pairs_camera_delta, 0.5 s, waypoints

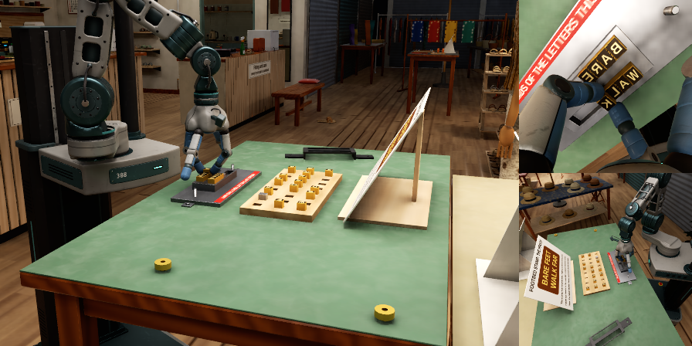R -128 -13 1355, 0 96 27, -94 -9 34, 15, tips 0 -15 157, 120 0 142, 0 19 158, -120 0 142. Base. Camera 400, 0 -96 -27

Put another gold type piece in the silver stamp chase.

position x=+0 y=+0 z=+0 rotation rx=+0.0 ry=-0.1 rz=+0.0 grip=+5 thumb thumb_x=+0 thumb_y=-3 thumb_z=+0 index index_x=+0 index_y=+0 index_z=+0 middle middle_x=+0 middle_y=+2 middle_z=+0 ring ring_x=+0 ring_y=+0 ring_z=+1 | base forward=+0 left=+0 turn_left=+0.0
